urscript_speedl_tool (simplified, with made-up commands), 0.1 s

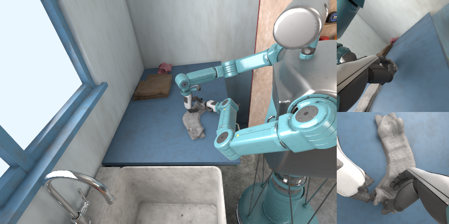R 59 744 990, 62 64 45, -52 76 -38, 40, tips 15 19 124, 21 74 125, 4 74 124. L 123 781 942, -19 94 29, 51 34 -79, 0, tips 33 -78 95, 29 -109 121, 5 -40 64. Base. Camera 1634, -11 61 79, 99 17 0

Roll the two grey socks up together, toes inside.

right: speedl(in_tool([-0.006, -0.028, -0.026, -0.54, 0.05, -0.04]), a=5)
right: rq_move(144)
right: set_thumb([0.000, 0.000, 0.000])
right: set_index([0.000, 0.000, 0.000])
right: set_middle([0.000, 0.000, 0.000])
left: speedl(in_tool([0.000, 0.000, 0.000, 0.00, 0.00, 0.00]), a=5)
left: rq_move(255)
left: set_thumb([0.000, 0.000, 0.000])
left: set_index([0.000, 0.000, 0.000])
left: set_middle([0.000, 0.000, 0.000])
set_base([0.000, 0.000, 0.00])
